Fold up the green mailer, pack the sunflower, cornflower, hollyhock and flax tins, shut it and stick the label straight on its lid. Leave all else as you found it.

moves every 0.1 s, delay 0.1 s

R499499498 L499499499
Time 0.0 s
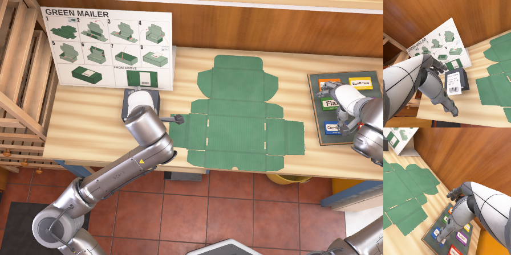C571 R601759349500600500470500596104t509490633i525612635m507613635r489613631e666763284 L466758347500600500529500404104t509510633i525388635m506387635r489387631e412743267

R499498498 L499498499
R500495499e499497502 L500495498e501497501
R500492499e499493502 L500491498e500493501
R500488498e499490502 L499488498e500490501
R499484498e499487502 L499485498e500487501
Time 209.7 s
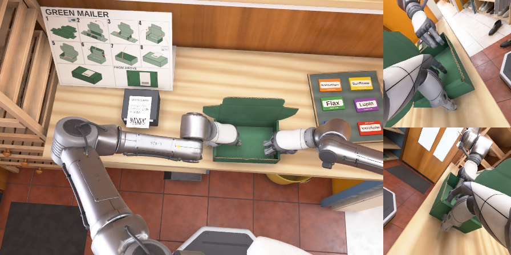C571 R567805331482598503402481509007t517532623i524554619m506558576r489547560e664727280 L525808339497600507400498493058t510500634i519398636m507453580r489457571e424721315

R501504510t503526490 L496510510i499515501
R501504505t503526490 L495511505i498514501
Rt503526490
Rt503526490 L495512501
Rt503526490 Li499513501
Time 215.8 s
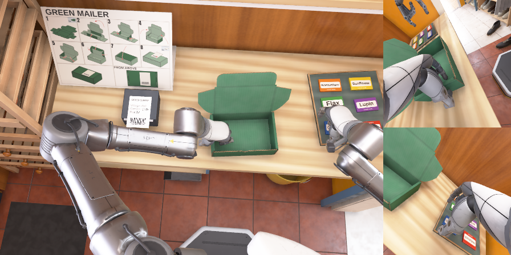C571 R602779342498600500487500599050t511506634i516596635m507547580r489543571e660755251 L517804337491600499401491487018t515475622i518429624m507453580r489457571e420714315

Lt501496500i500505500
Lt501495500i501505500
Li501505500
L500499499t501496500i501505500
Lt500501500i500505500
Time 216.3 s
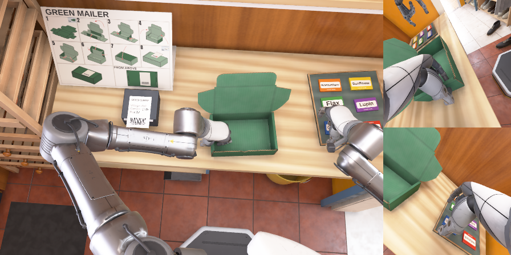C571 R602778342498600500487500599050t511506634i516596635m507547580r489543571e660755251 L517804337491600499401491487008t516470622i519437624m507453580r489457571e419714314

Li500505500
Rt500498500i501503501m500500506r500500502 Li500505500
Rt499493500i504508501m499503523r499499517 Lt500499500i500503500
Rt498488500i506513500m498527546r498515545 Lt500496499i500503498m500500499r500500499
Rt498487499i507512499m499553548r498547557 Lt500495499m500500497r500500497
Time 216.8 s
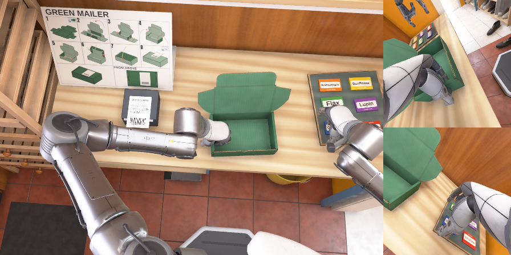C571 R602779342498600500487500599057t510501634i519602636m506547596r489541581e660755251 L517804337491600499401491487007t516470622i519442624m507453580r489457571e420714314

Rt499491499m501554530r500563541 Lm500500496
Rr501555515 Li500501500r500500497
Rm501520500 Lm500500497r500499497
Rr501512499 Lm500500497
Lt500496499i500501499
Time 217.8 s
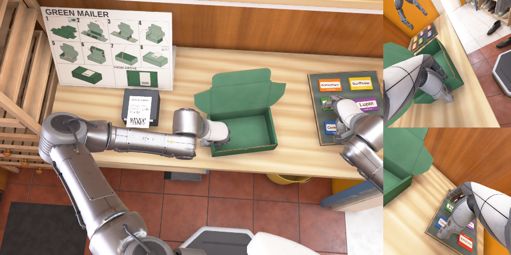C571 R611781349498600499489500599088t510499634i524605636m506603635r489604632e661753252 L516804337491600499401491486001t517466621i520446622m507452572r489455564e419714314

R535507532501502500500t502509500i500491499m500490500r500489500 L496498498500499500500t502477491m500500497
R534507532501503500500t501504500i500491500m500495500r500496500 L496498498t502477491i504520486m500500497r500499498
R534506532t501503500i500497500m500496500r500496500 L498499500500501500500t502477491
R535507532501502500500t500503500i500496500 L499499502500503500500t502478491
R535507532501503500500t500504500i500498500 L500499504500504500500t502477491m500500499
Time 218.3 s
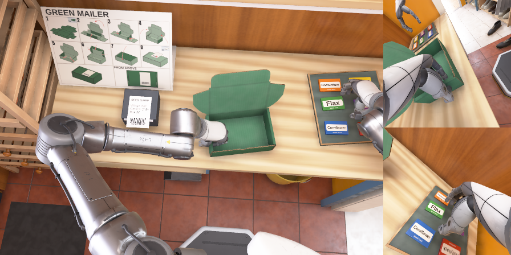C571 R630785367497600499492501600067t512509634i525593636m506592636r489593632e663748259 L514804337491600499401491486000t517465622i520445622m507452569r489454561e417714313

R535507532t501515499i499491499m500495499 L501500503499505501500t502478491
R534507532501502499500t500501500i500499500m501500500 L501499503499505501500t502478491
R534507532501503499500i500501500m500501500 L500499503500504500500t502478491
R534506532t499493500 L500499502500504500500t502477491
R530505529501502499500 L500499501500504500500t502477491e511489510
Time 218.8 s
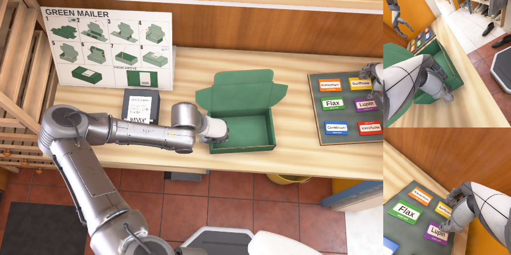C571 R649790385497600499497501600060t512513634i525590636m507590635r489591632e660743270 L515804339491600500401491494001t517465622i520445622m507452568r489453561e420709317

R518502517 L500499501500503500500t502478491e508489508
Lt502478490e505496504
Lt502478490
R499498498 Lt502478491
Lt502478491
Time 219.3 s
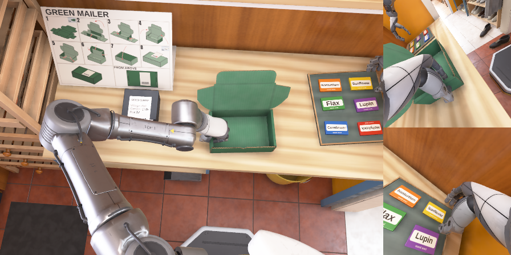C571 R656791391498600499498501600063t512511634i525590636m506591635r489591632e658740277 L515803340492600500400492498000t517465622i520445622m507452568r489453561e422706318

Lt502478491
L499500499t502478491
R499499499 Lt502478491
Lt502478491
Lt502478491
L499500499t502478491
Lt502478491
R496508502 Lt502478491
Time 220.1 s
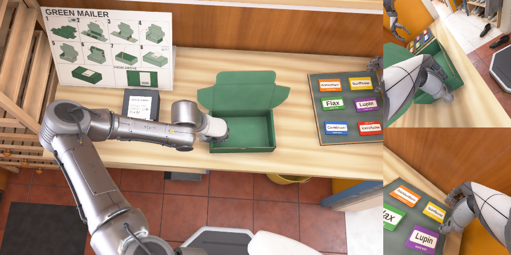C571 R656791391498600500498500600063t512511634i525590636m506591635r489591632e658740277 L515804340492600500400492498000t517465622i520445622m507452568r489453561e422706318

R490521507501500499500 Lt502478491
R488528509501500498500 Lt502478491
R489528507 Lt502478491
R493524504 Lt502478491
R497519500 Lt502478490
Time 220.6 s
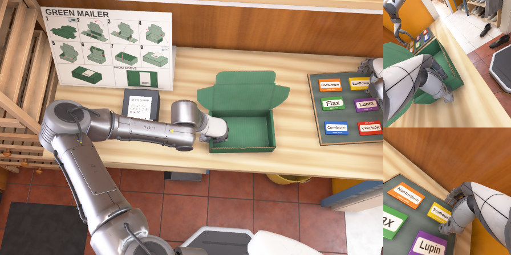C571 R652802395499600500498500600063t512511634i525590636m506591635r489591632e651744281 L515804340492600500400492498000t517465622i520445622m507452568r489453561e422706318

R499511498 L500499498500500501500t502478491
R500504498 Lt502478491
Ri500501500 Lt502478491
Lt502478490
Rt500501500 Lt502478490
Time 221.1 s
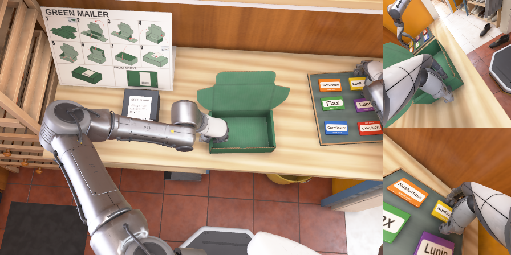C571 R651807395500600501498499600063t512511634i525590636m506591635r489591632e649746282 L515804340491600500400491498000t517465622i520445622m507452568r489453561e422706319

Rt501505500i500497500m500496500r500496500 Lt502478490
Ri500495500m500495500r500495500 Lt502478491
Rr500495500 Lt502477490
Rt501505500i500495500m500495500r500495500 Lt502477490
Rt501505500i500495500m500495500r500495500 Lt502478490
Rm500495500r500495500 Lt501478490
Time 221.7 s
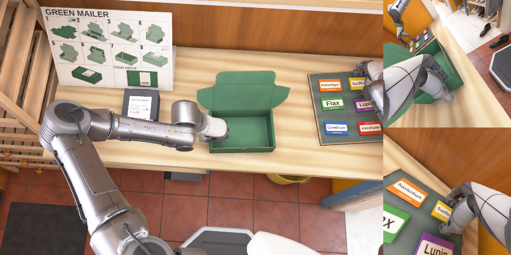C571 R651807395500600501498499600059t512512634i525588636m506587635r489586632e649746282 L515804340491600500400491498000t517465622i520445622m507452568r489453561e422706319

Rt501505500i500495500m500495500r500495500 Lt501478490
Rm500495500r500494500 Lt501478490
Rt501505500i500495500m500495500r500494500 Lt501477490
Rt501505500m500495500r500494500 Lt501477490
Rt501506500m500495500r500494500 Lt501478490
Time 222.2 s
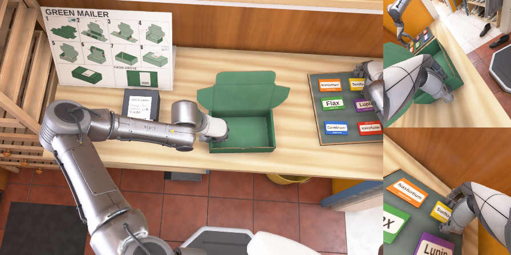C571 R651807395499600501498499600053t513514634i525587636m506580635r489577632e649746282 L515804340491600500400491498000t517465622i520445622m507452568r489453561e422706319

Rt500501500m500495500r500500499 Lt501478490
Ri500494500m500501500 Lt501478490
Lt501477490
Ri500494500 Lt501477490
Lt501478490
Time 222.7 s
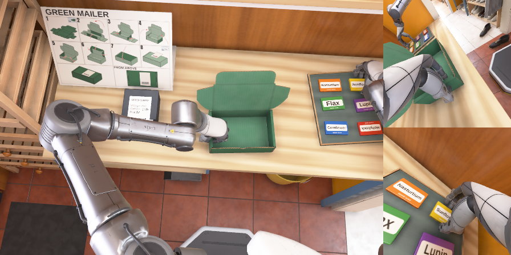C571 R651807395499600501498499600052t512513634i525585636m506578635r489576631e649746282 L515804340491600500400491498000t517465622i520445622m507452568r489453561e422706319

R500503497499500499500 Lt501478490
Ri500493499r500501500 Lt501478490
Lt501477490
Lt501478490
Ri499494500 Lt501478490
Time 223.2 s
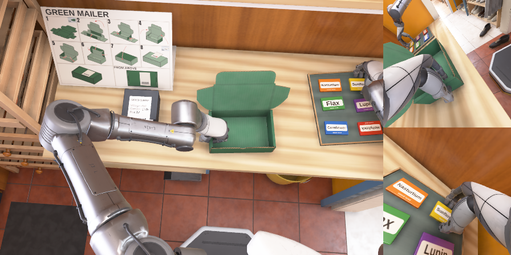C571 R651807395500600501498499600050t513514634i525582636m506579635r489577631e649746282 L515804340491600500400491498000t517465622i520445622m507452568r489453561e422706319

Lt501478490
Ri500494500 Lt501477490
Ri500493500 Lt501477490
Lt501478490
R500503497i500492499 Lt501478490
Ri500491499 Lt501478490
Lt501477490
Lt501477490
Ri499491499 Lt501477490
Ri499494499 Lt501478490
Rt501511499i499492498m500497499 Lt501478490
Rt502520498i499487497m500495499r500499500 Lt501478490
Rt502526496i498483496m500493498r500498500 Lt501477490
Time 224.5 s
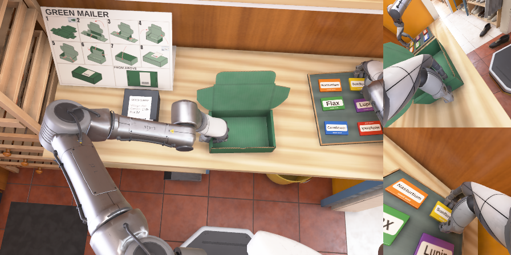C571 R651807396500600501498499600047t513516634i525579636m506578635r489577631e649746282 L515804340491600500400491498000t517465622i520445622m507452568r489453561e422706319

Rt501523496i498482496 Lt501477490
Rt501523495i498481495m500491497r500497500 Lt501477490
R499496496t501523496 Lt501478490
R496486495t501523496m500491498 Lt501478490
R489474495t501524495i498483496r500497499 Lt501477490
R480469492t501525495 Lt501477490
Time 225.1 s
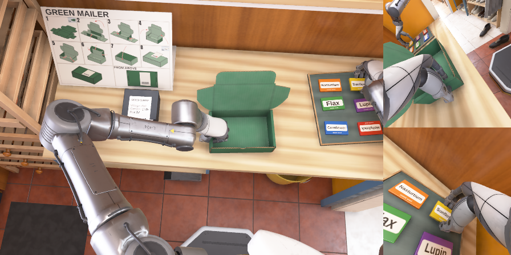C571 R650804395500600500498500600044t513516634i525577635m507577635r489575631e650746281 L515804340491600500400491498001t517465622i520445622m507452568r489453561e422706319

R471470488t501526495m500493498 Lt501477490
R466473484t501526495r500499500 Lt501478490
R462479480t501526495 Lt501478490
R459485475t501526495 Lt501478490
R457492471t501526495e499512488 L499499499t501477490
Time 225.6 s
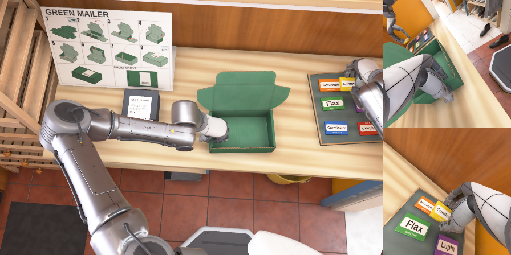C571 R631790385501600501498499600044t513516634i525577636m507577635r489574631e653749274 L515804340491600500400491498001t517465622i520445622m507452568r489453561e422706319

R457495469t501526495 Lt501477490
R457496468t501526495 Lt501477490
R457497467t501526495 Lt501478490
R457497467t501526495 Lt501478490
R457497468t501526495 Lt501478490
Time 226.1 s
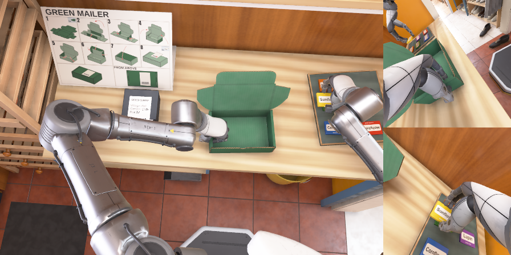C571 R610788371501600501498499600044t513516634i525577636m507577635r489574631e651755268 L515804340491600500400491498000t517465622i520445622m507452568r489453561e422706319

R456498468t501526495 Lt501477490
R457497468t501526495i499485497 Lt501477490
R457497467t501526495 Lt501477490
R456497468t500525495 Lt501478490
R456498471t500525495e477513502 Lt501478490
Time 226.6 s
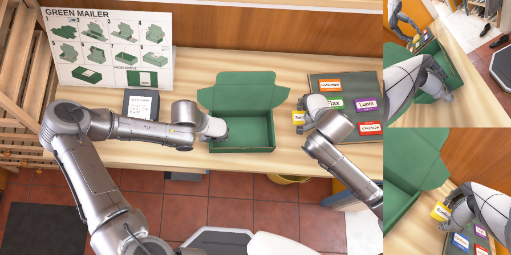C571 R588787354500600501498499600044t513516634i526577636m507577635r489574631e643764264 L515804340491600500400491498000t517465622i520445622m507452568r489453561e422706319

R455499474499501500500t500525495e475512505 Lt501477490
R454500482t500526495 Lt501477490
R451502491t500526495 Lt501477490
R452506497t500526495 Lt501478490
R454509501t500525495 Lt501478490
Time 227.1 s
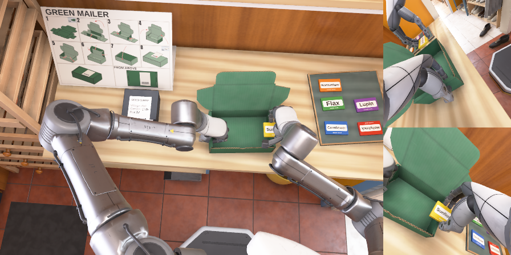C571 R562787346500600500499500600044t513516634i526577636m507577635r489574631e627771267 L515804340491600500400491498000t517465622i520445622m507452568r489453561e422706319

R463515502t500525495 Lt501477490
R473523502t500526495 Lt501477490
R483529501t500526495e491504497 Lt501477490
R489531501t500526495 Lt501478490
R494529500t500525495 Lt501478490
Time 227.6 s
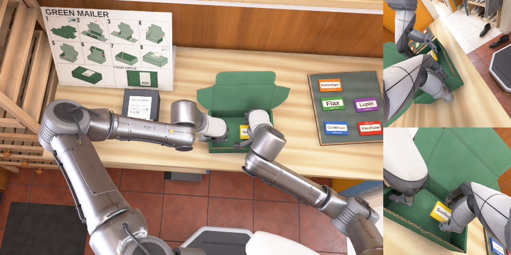C571 R546799347501600500499500600044t513516634i526577636m507577635r489574631e614774270 L514804340491600500400491498000t517465622i520445622m507452568r489453561e422706319

R497526500t500525495 Lt501477490
R500517499t500526495 Lt501477490i504520486
R501507499t500526495 Lt501477490
Rt500526495m499493498 Lt501478490
Rt500526495r500500501 Lt501478490
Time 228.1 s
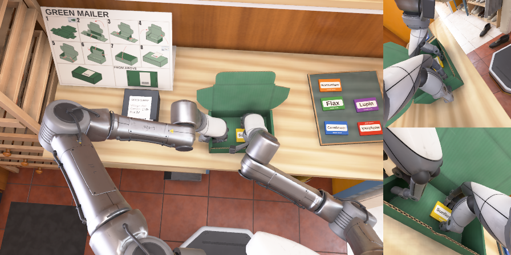C571 R545808348501600500499500600044t513516634i526577636m507577635r489574630e612776268 L514804340491600500400491498000t517465622i520445622m507452568r489453561e422706319

R501499499t500526495 Lt501478490
Rt500526495 Lt501477490
Rt500526495r500499500 Lt501477490
R501500499t500526495 Lt501477490
Rt500526495 Lt501478490
R501499499t500526495 Lt501478490
Rt500526494 Lt501478490
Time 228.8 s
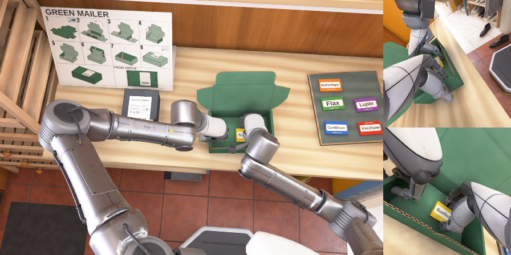C571 R545808348501600500499500600044t513516634i526577636m506577635r489574631e612776268 L514804340491600500400491498000t517465622i520445622m507452568r489453561e422706319

Rt500526494 Lt501477490
Rt500525495 Lt501477490
Rt500517498i499490498m500495499 Lt501477490
Rt500504500i500498500m500499500r500499500 Lt501478490
Rt500499500i500501500m500501500r500501500 Lt501478490
Lt501478490
Ri500501500m500501500r500502500 Lt501477490
Rt500499500i500501500m500501500r500502500 Lt501477490
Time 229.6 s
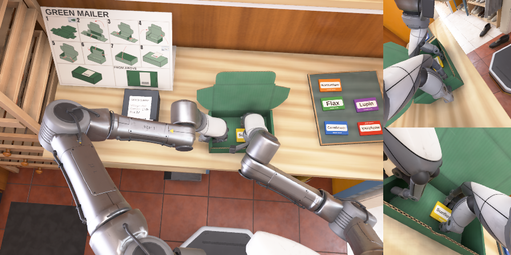C571 R545808348500600500499500600048t513514634i526579636m506578636r489574631e612776268 L514804340491600500400491498000t517465622i520445622m507452568r489453561e422706319

Rt500497500i500504500m500504500r500505500 Lt501478490
Rt499494499i499509499m500508499r500510500 Lt501478490
Rt499493499i499512499m500511499r500514501 Lt501478490
Rt499497500i499508499m500508500 Lt501477490
Rt500500501m500506501 Lt501478490
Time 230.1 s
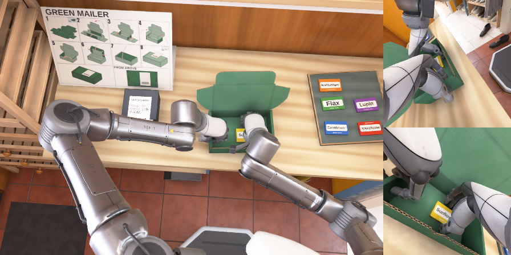C571 R545808348500600500499500600061t512509633i525587636m506586635r489585631e612776268 L514804340491600500400491498000t517465622i520445622m507452568r489453561e422706319

Rt500503500r500502500 Lt501478490
R501494499m500503500 Lt501478490
R502480499t500502500 Lt501478490
R506467498 Lt501478490
R512463496 Lt501478490
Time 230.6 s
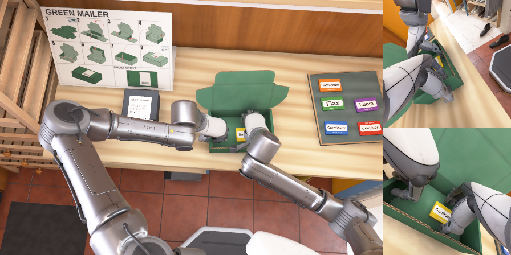C571 R545804348500600500499500600064t512511634i525591635m506592636r489591632e612776268 L514804340491600500400491498000t517465622i520445622m507452568r489453561e422706319

R520465496m500499500 Lt501478490
R531473496m500498500e524492502 Lt501478490
R541481497500500500500e533491496 Lt501478490
R548488497e536492490 Lt501478490
R551493498e537492485 Lt501477490
